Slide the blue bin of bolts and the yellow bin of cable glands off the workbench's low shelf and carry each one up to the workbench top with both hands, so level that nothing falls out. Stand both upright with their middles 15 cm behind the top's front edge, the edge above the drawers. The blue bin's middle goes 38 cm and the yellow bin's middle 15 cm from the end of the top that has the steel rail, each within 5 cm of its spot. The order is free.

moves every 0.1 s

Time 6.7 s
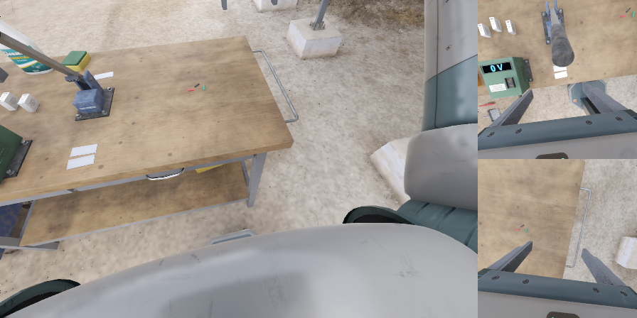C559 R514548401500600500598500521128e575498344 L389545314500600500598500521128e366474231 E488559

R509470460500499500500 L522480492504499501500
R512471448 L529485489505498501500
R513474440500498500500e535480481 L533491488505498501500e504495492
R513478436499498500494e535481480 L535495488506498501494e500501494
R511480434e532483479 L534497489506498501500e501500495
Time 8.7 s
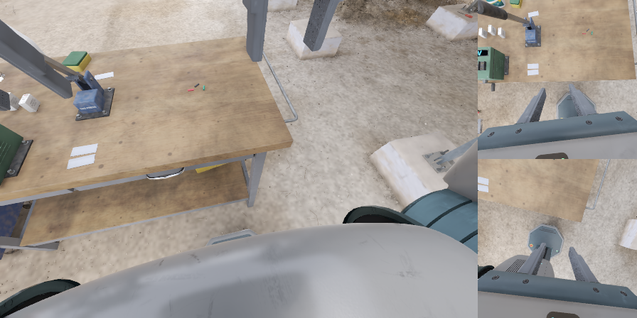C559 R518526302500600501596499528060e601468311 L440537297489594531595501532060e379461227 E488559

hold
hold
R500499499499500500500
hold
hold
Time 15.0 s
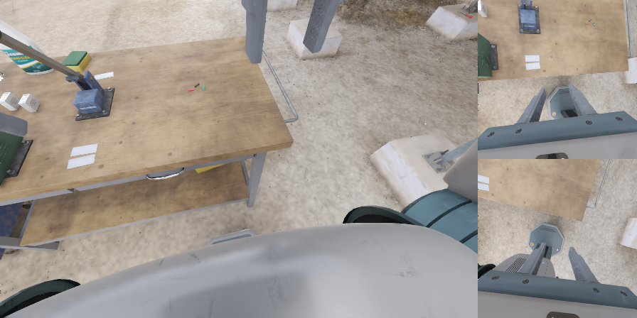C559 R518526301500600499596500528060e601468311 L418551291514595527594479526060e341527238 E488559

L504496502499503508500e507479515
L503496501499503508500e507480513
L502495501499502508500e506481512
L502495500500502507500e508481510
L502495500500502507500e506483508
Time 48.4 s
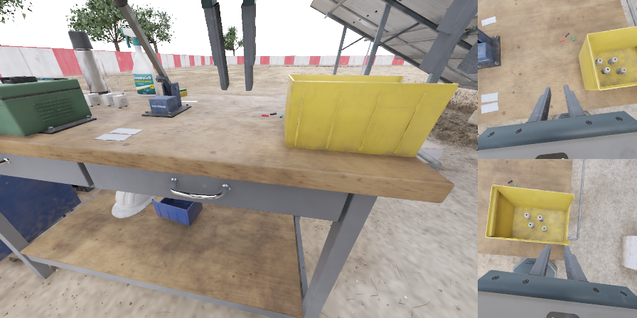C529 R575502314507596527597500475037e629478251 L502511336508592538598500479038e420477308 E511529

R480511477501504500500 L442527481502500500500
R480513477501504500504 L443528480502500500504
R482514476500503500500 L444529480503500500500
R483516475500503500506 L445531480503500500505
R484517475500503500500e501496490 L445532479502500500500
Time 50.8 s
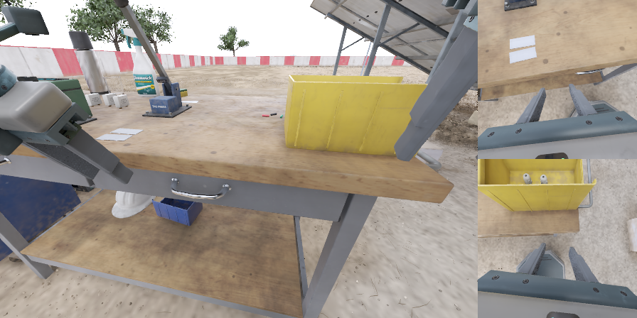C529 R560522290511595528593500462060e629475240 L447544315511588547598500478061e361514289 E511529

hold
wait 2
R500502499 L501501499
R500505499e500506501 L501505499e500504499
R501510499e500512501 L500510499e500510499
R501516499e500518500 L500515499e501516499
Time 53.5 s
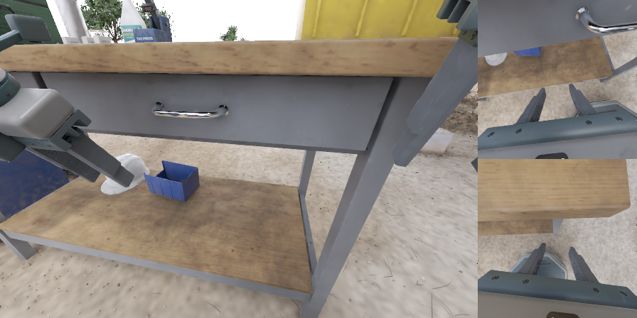C529 R560524290511595528593500462060e630474241 L447546315511588547598500478061e360513288 E511529

R500523499e500525501 L500523500e501524501
R500523499e500525501 L500523500e501524501
R500523499e500525500 L501523500e501524501
R500525499e500526500 L501525499e501525500
R500525499e500526500 L500525499e501525500
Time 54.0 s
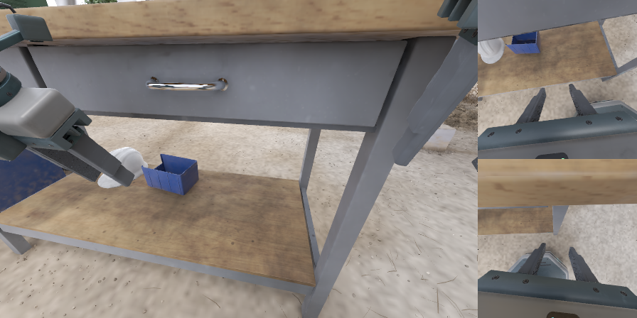C529 R560523290511595528593500462060e630474241 L447546316511588547598500478061e360513288 E511529

R500524499e500526501 L500524499e500525500
R501525499e500526501 L500524499e500525501
R501525499e500526501 L500524499e501525501
R501524499e500525500 L500523499e501524501
R500520499e499524499 L500520499e501522500
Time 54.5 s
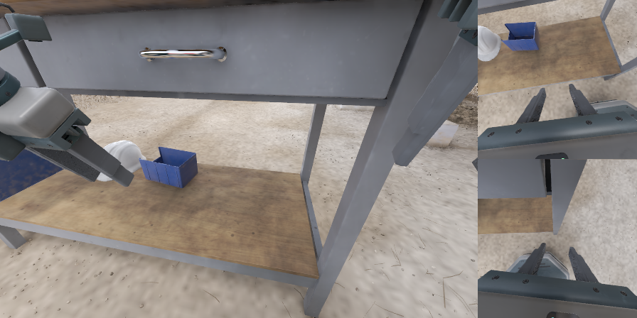C529 R560524290511595528593500462060e630475241 L447546315511588547598500478061e360514288 E511529

R500515499e498521499 L500515499e502519500
R500510500e498515499 L500510500e502514500
R500505500e499508500 L500505500
hold
R500501499
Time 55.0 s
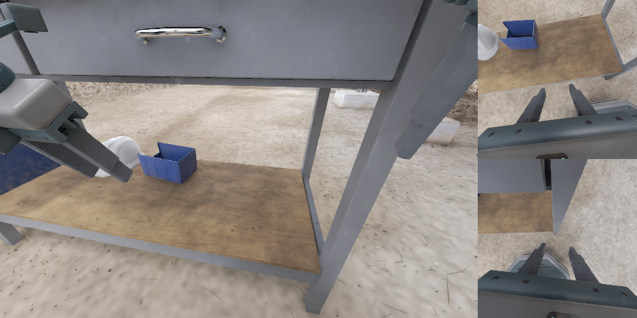C529 R560521290511595528593500462060e629475240 L447544315511588547598499478061e361513288 E511529

hold
hold
hold
R500502499500501500500 L497505504
R499504499 L492510511501500500500
R498508500499502500500 L485519521
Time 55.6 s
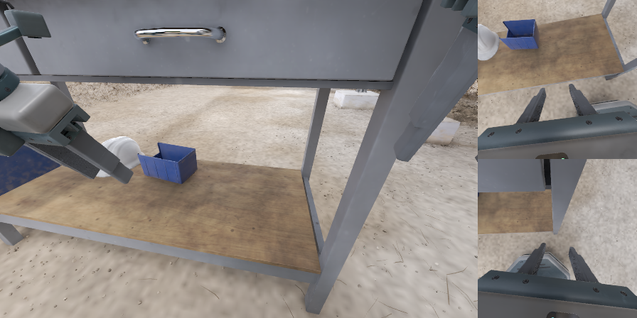C529 R560522290512595528592500462060e629475240 L446545317511587547598500478061e359515288 E511529

R497511500499503501500 L479526529502501500500
R496514500498504501500 L473533537
R495515500498505501500e499502512 L470536542502501500500
R495516501498505501500e499505518 L468537545503500500500
R495516501499505501500e499505518 L468536548503500500500
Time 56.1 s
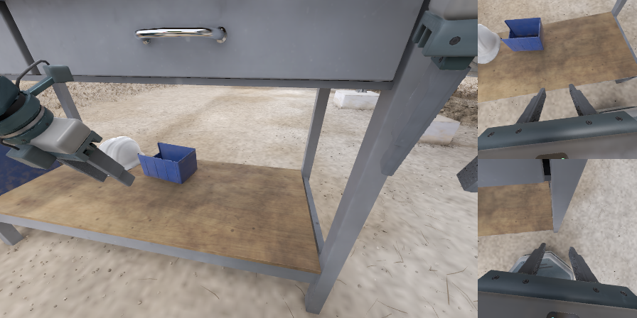C529 R558528290512596525590500456060e628475244 L435559333512587549597500477061e351534284 E511529

R495516500499505501500e498503514 L468534550503501500500
R495516500498505501500e496500510 L467532551503501500500
R495517500498505501500 L467530552503501500500
R494517501498505501500 L468527554504500500500
R494516501499505501500 L468525556504500500500
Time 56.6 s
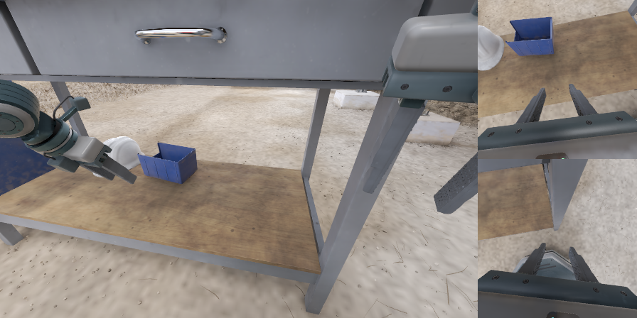C529 R555536291513597521586500450060e627476249 L421574356513585551597500476061e346547278 E511529

R494516501499505501500 L468523557504500500500
R494516501498505501500 L468521558
R494516501498505502500 L469519559503500499500
R494516501498505502500e494499508 L470517560503501499500
R494516501499505502500e494499507 L470514561504501500500
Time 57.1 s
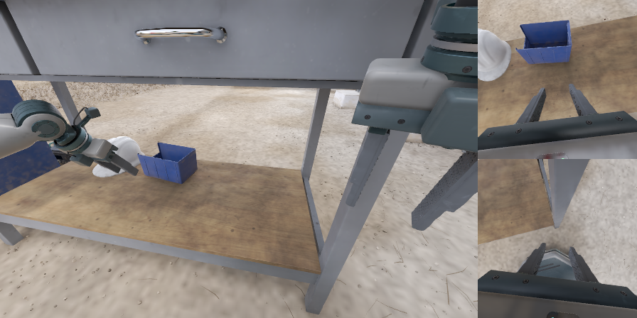C529 R553542292513597518583500444060e625476253 L409583378514583553597499475061e347550281 E511529

R493516501499505501500e493499508 L470512562
R493516502499505501500e493500509 L471509562504500500500e513491527
R493515502498505501500e493500510 L472508563
R494515501498505502500e494500510 L472504564504500499500
R494515501499505502500 L473503564
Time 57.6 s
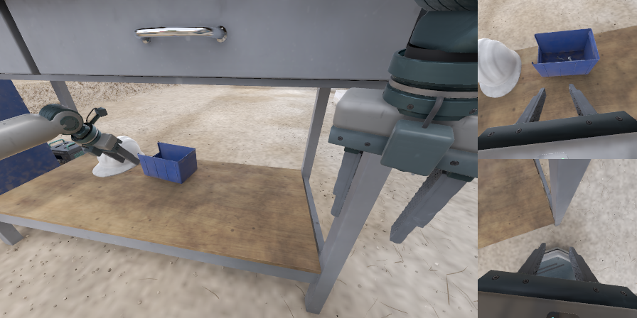C529 R550550293512598515578500437060e622475257 L395589408516581556596499474061e353546292 E511529

R493515501499505502500 L473502564504500500500
R493513502499504501500 L476500561
R494512502499504501500 L479498555503500500500
R496509501499503501500 L484497544503500500500
R497506500 L489496532
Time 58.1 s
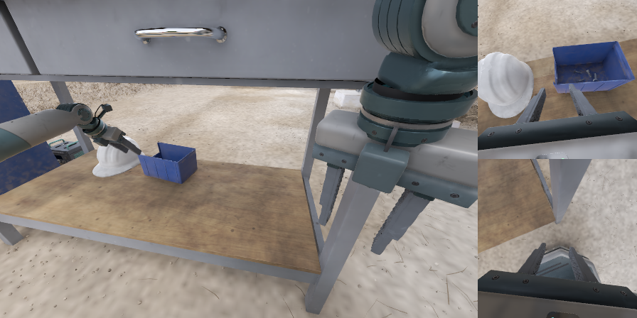C529 R547556293512599512573500432060e619475261 L385591431517580558596499473061e364545309 E511529

R498503500 L494496519
hold
hold
hold
hold
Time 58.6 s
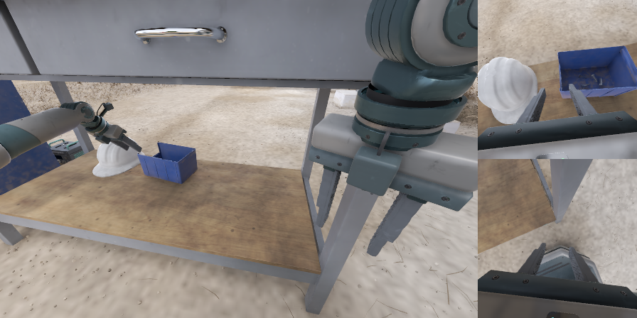C529 R546557294511599512573500431060e618475261 L383591437517579559596500473061e368545313 E511529

hold
hold
hold
L500498500
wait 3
L502504504500500500496
L504511510500500500490
L506522518
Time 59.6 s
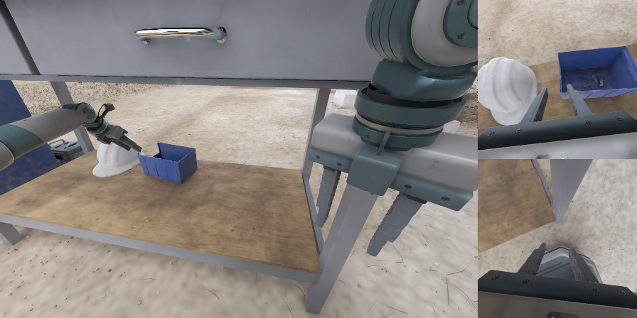C529 R546557294511599512573500432060e619475261 L384592439517579559596500473051e369546314 E511529

L507529523500499500494
L509534527e527514527
L509536529501499500493e531515530
L509536529501499501500e534520530
L509534528501499501497e538522532
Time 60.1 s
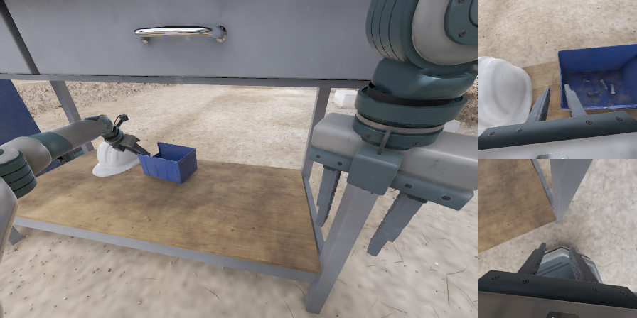C529 R546557294511599512573500432060e618475261 L387607451517579559596499474038e380551326 E511529

L508529523
L506521517
L503512510
L502505504500499500500
hold
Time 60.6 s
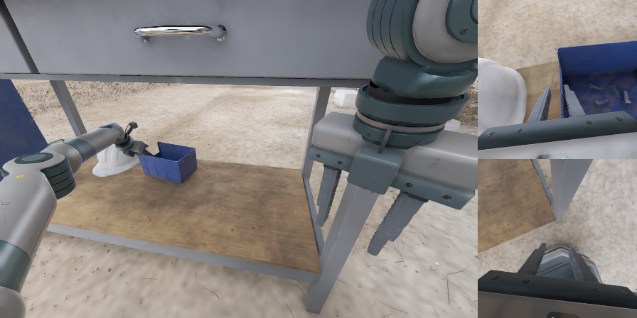C529 R546557293511599512573500432060e618475261 L389616458516579559597500474035e392558334 E511529

L500498500500500500465
hold
L500498499
hold
L501500498
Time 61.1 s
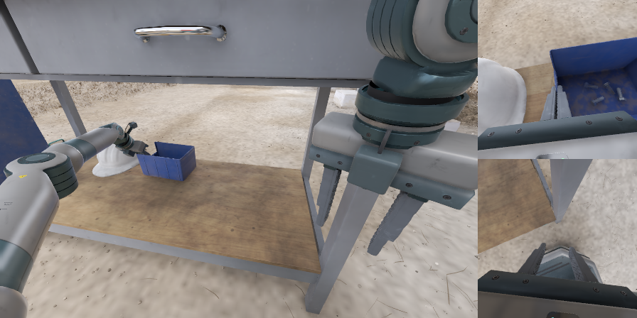C529 R546557294511599512573500432060e618475261 L389616458517579559597498475003e392558334 E511529

R501500499 L505498495
R501501500 L511498490500501502500
R500503500 L519498483501503502500
R500505501 L527498475500504502500
R499506501 L534499468500505501500
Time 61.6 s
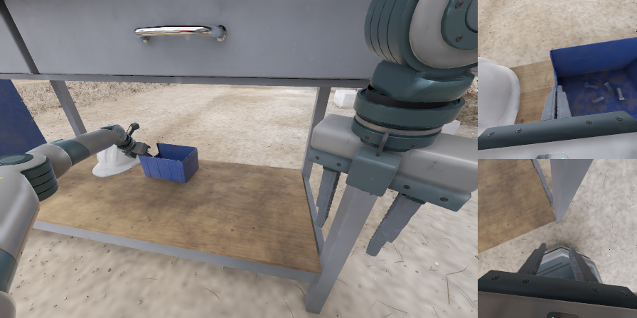C529 R546558294511599512573500431060e618476262 L395616453517579559596499473003e383556328 E511529

R500507502 L540499462500506501500e468487472
R499508502501500500500 L543499459500507501500
R499508502 L545499458500507501500
R499509502e495500503 L545499458500507501500
R500509502e496501504 L545499459501507501500
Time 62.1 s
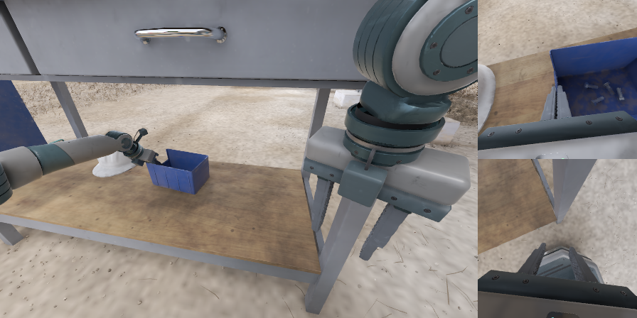C529 R546562295511599512573500431060e617476264 L413617436522579558594499466002e371551317 E511529

R500509502 L545498459501507501500
R500509503501501500500 L545498459501507501500
R499510503 L545499459500506501500e492495490
R499511503 L545499459501506501500e495496494
R499512503500500499500 L545498459501507501500e497496496
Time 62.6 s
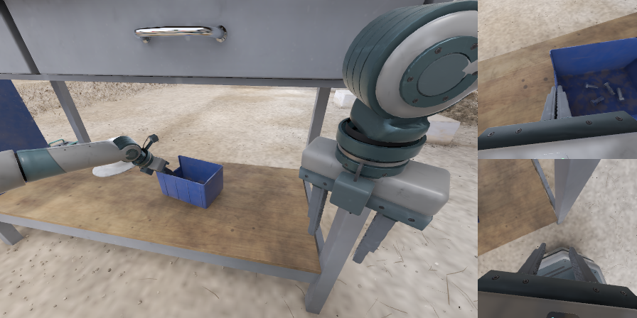C529 R545565296512598513572500431060e616476266 L430616420526579556591498459002e366549312 E511529

R499512503 L544498459501507501500
R499512503 L545499459501507501500
R499512503501500500500 L544499459501506501500
R499512503 L545499459501506501500
R498513503501500500500 L544499459501507501500e507496507
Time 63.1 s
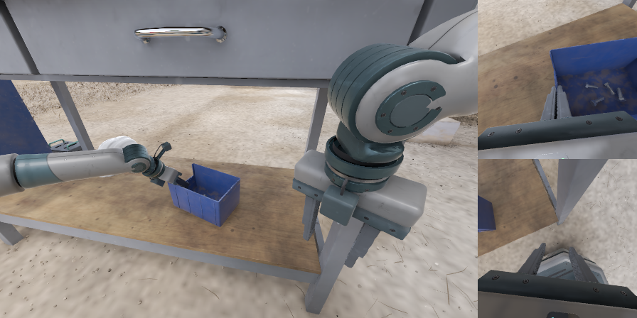C529 R545572298513598513572500431060e614478270 L451617400531579553587499451002e365549311 E511529

R499513504 L545498459501507501500e508496509
R499514504 L544498459501507501500e509497510
R499514504501501500500 L544499459501506501500e513500514
R499515503 L545499459501506501500e514500516
R498515504501500499500 L545499459501507501500e519499519
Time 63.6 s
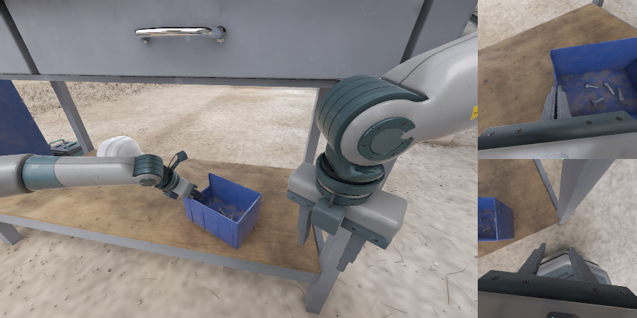C529 R544577300513598514572500430060e612479274 L469616383536579550583499444002e370548316 E511529

R498516504 L545499458501507501500e522498521
R498516505501500499500 L544499458501507501500
R498516504 L544499458501507501500
R498516504e491504510 L544499459501507501500
R499516504501500500500 L543499460501506501500
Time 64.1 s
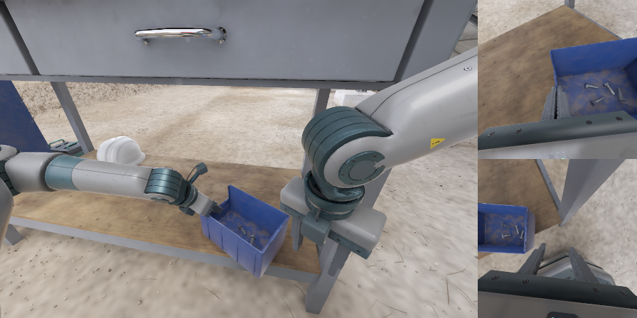C529 R543586302514598514572500430060e608481280 L490617363540579547577499436002e380548325 E511529

R499515504 L539499463501506501500e535497525
R499514504501500500500 L534499468500505501500
R499511503 L527499475500505502500
R499507502 L520499482
L511499489
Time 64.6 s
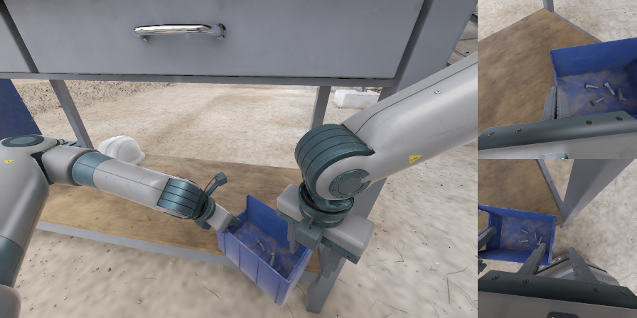C529 R542591304515598515572500430060e605482283 L504615350543578544572499431002e393547334 E511529

R500501500 L504500495500501501500
L501500498
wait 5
L500500499
hold
hold
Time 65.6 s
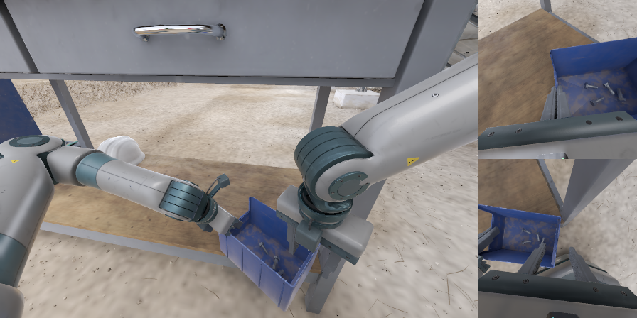C529 R542591304515598516572500430060e605483283 L505616349544578544572499430002e394547335 E511529

R501505501500500500496
R502511501500500500487
R503520503e494508515
R505527504500500500492e493511518
R505531505e493515520
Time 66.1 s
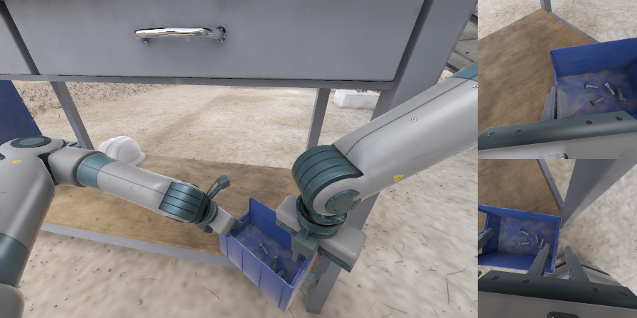C529 R543599305515598515572500430039e604486287 L505617349544578544572499430002e394548335 E511529

R505532504500500500496
R505526504
R503520502501500500500
R502511501
hold
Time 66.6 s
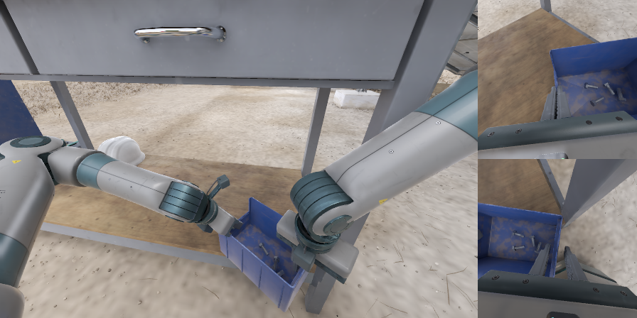C529 R545609306515598516572500430035e602492294 L505616349544579544572498430002e394548335 E511529

hold
R500499500500500500465
hold
hold
hold
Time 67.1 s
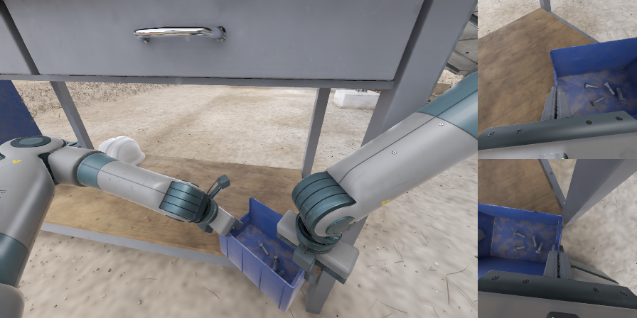C529 R545609307514598517572502430003e603492294 L506617349544579543572498430002e394548335 E511529

R502500498
R501500493499502498500 L500499496501502501500
R499498488499503498500 L500498492501503501500
R498489486 L499489490
R498478489 L498478492
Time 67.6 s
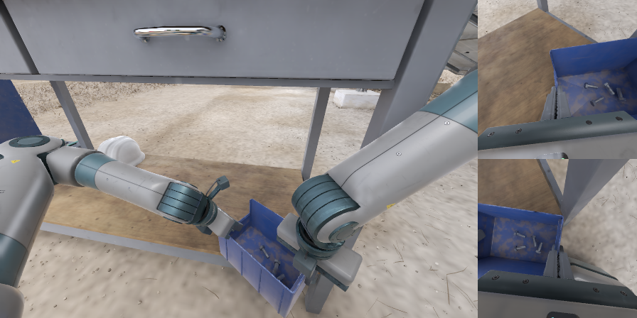C529 R544607303514598516570502429003e602491293 L506615346545579542570498429002e394547334 E511529

R499463494e505478477 L496462495502500502500
R500452499499499498500e511476471 L495451498501499502500
R501445502499498498500e515477467 L494444500501498502500
R501442503499497498500e515480468 L493441499501497501500
R500441501499497498500e512482470 L492441497501496501500
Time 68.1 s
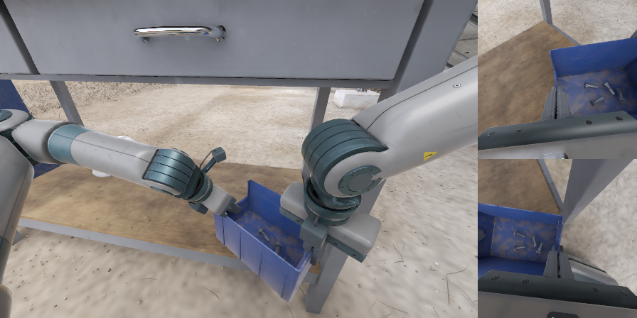C529 R543586304513598517573502431003e607482281 L503594345543579544573498431002e392533330 E511529

R499441499499496498500e509483472 L490441495502496501500
R498442497499496498500e507485475 L488442491501495501500
R497443495499495498500e504486477 L486443488502495501500
R495445493499494498500e502487479 L484444485501494501500
R494446491499494498500e499487480 L482446482501494501500
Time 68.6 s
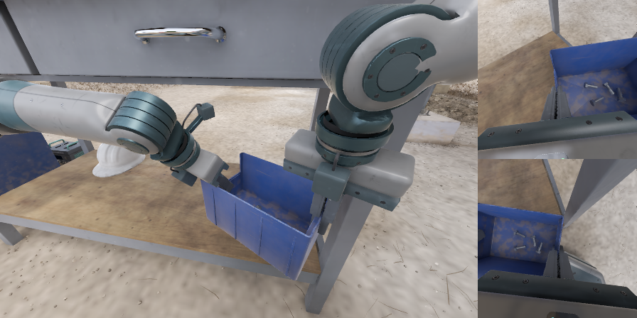C529 R541562303512598518578502438003e612476269 L498569341539579547578499438002e388517322 E511529

R492447488499493498500e496488481 L480447478501493501500
R491448486499492498500e494488483 L478448474501492501500
R490448484499492498500e492487484 L476449471501491501500
R488450482499491498500e490487485 L474450468501491501500
R487452480499491498500e488487486 L473452465501491501500
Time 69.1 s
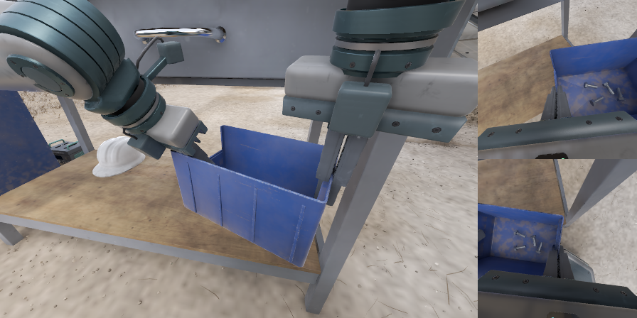C529 R536540297509598520586502449003e611470261 L488547329533579552586498448002e383503309 E511529

R485454478499490498500e487488487 L472454462501490501500
R485456477499490497500e485488489 L471456460501490501500
R484458477499490498500e484488490 L470458458501489501500
R483461477499490498500e483488490 L471461458501490501500
R484465477499490498500 L473465459501490502500
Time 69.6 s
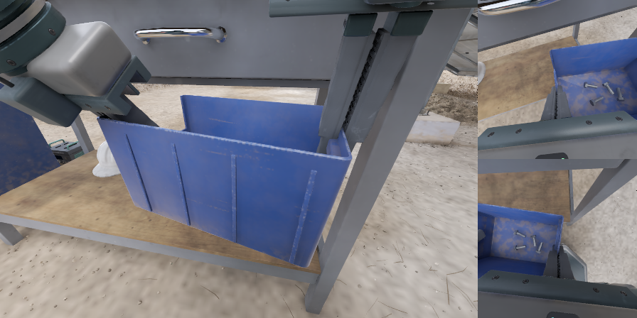C529 R529523289506598521592502462003e606466255 L477531313525579556592498462002e379492294 E511529

R486470479500492497500 L476470464501492501500
R488475482500493497500 L480475469501493501500
R491481486500495497500 L484481477501495502500e501493491
R494486490499497498500 L489486483501496502500e503495497
R498492494499498498500 L494491490
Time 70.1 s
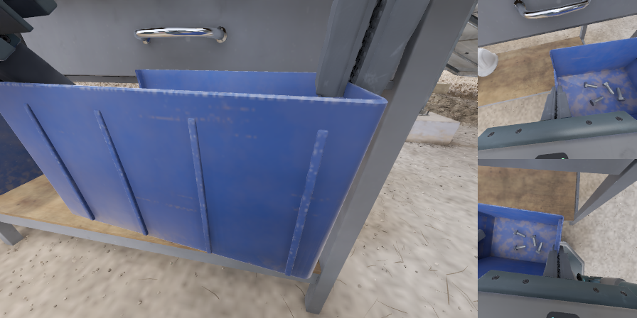C529 R522513282504598522596502472003e602463252 L468520300518579559596498472002e378488285 E511529

hold
R502498498 L499498499
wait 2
R502498499 L499498500
R502495499e496493499 L499495500e501495501
R502490499e496488499 L500490500e501490501
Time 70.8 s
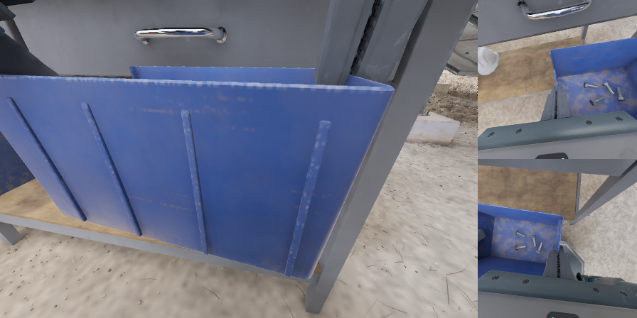C529 R522512281504598521596502473003e602463252 L468520300518579559596499473002e378488285 E511529

R503485499e496483500 L500485500e501484501
R503480499e496479501 L500480500e501480501
R503475499e496476501 L500475500e501476501
R503470499e495473501 L500470500e502474501
R502468498e495473500 L500467500e502473501
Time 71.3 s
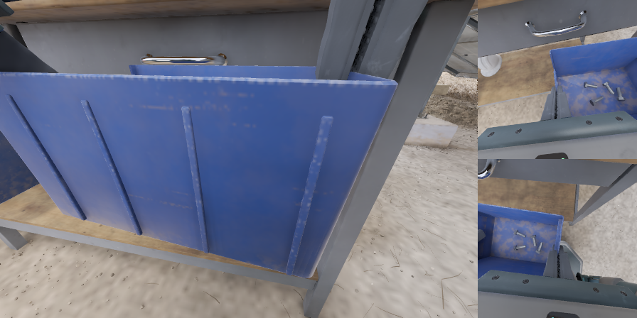C529 R522512281504598521596502473003e601464252 L468519299518579559596498473002e378488285 E511529

R502470498e495473500 L500470500e502474501
R503472499e496474501 L500472500e501474501
R503474499e496474501 L500474501e501474501
R503474499e496474501 L500474501e501474501
R503475499e496474501 L500475500e501475501
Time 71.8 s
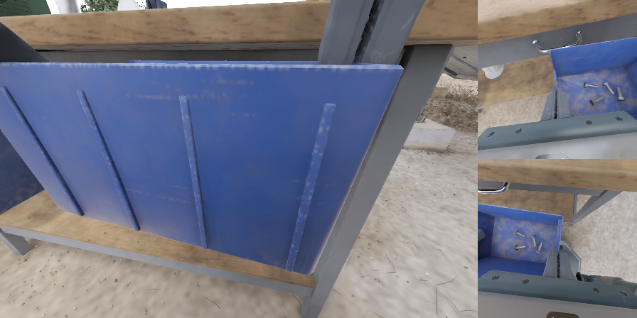C529 R522511281504598521596502473003e601463252 L468518300518579559596499473002e378488285 E511529

R503475499e496474501 L500475500e501475501
R503474499e496474501 L500474500e501474501
R503474499e496474501 L500474500e501474501
R503474498e496474501 L500474500e501475501
R502475498e496474501 L500475500e501475501
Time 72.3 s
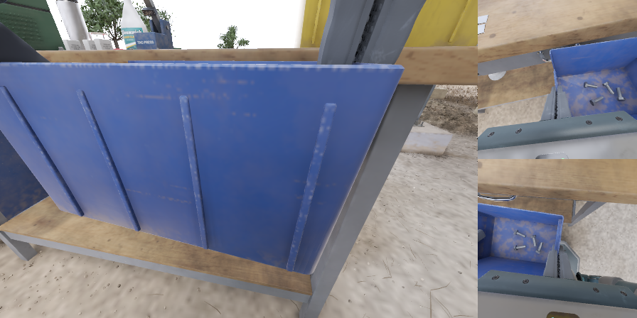C529 R522511281504598521596502473003e601463252 L468518299518579559596499473002e378488285 E511529

R502474499e496474501 L500474500e501475501
R503474499e496474501 L500474500e501475501
R503475499e496474502 L500474500e501475501
R503476499e497474502 L500475500e501475501
R503474499e496474501 L500474500e501474501
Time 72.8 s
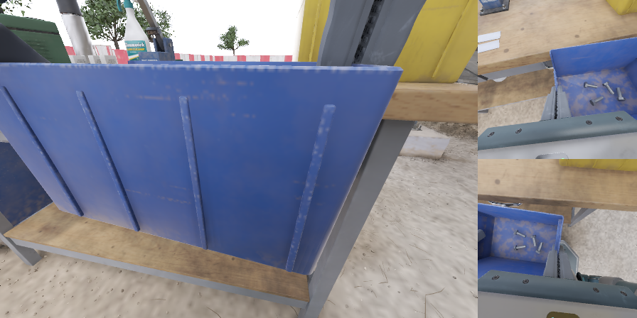C529 R522511281503598522596503473003e601463252 L468518299518579559596499473002e378488285 E511529

R503473498e496473501 L500474500e501474500
R503473498e495473501 L500473500e501474500
R503474498e496473501 L500474500e501474501
R503474499e496473501 L500474500e501474501
R503474499e496473501 L500474500e501474501
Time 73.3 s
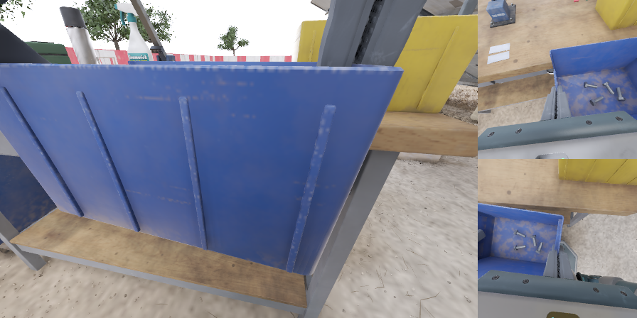C529 R522511281504598521596502473003e601463252 L468518299518579559596499473002e378488285 E511529

R503474499e496473501 L500474500e501474501
R503473498e496473501 L500473500e501474501
R503473498e496473501 L500473500e501474501
R503474498e496473502 L500474500e501474501
R503477499e497474502 L500477500e500475501
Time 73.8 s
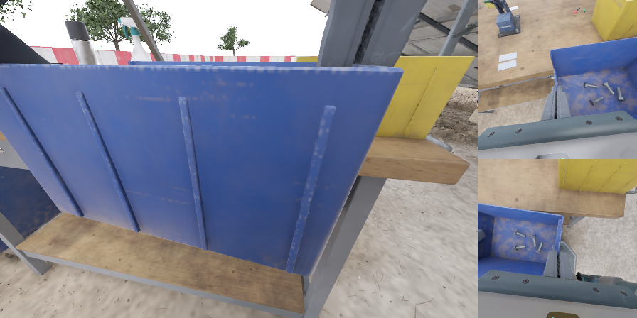C529 R522511281504598521596502473003e601463252 L468518299518579559596499473002e378488285 E511529

R503482499e497476502 L500482500e500477501
R503487499e497482502 L500487500e500484501
hold
hold
hold
R501496504 L498496505
